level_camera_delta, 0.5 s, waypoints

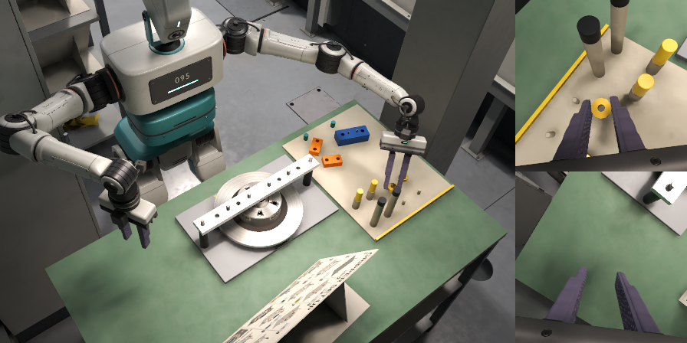R -266 1201 706, 0 100 0, 90 0 -44, 44. L 466 1354 1000, -9 87 -49, -98 0 18, 28. Base. Camera 1414, 3 79 61, 100 -3 0

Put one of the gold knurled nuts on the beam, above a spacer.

R500500500 L430410476500500500472 B500500500
